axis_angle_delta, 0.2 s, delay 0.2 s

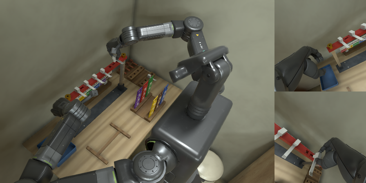R 530 -254 361, -1 -19 -98, 100 1 -1, 8, tips 15 31 124, 15 62 125, 7 45 63, -10 42 56, -22 42 51. L 460 147 322, 14 -17 -98, -99 -1 -14, 31, tips 15 -23 125, 24 -70 125, 6 -70 125, -10 -40 66, -22 -39 59. Base. Camera -45 472 1127, 32 -59 -74, -80 -59 11

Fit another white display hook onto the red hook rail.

right position: 1.2 2.8 -1.8; rotation: 0.33 -0.92 0.20 0.3; gripper: 0.0; thumb: 0.2 1.9 -0.6; index: 0.3 -1.9 -0.7; middle: 0.0 0.0 0.0; ring: 0.0 -0.1 0.0; little: 0.1 -0.1 0.0
left position: -0.1 0.1 0.0; thumb: 0.0 0.0 0.0; index: 0.0 0.0 0.0; middle: 0.0 0.0 0.0; ring: 0.0 -0.1 0.0; little: 0.0 0.0 0.0
base: 0.0 0.0 0.0
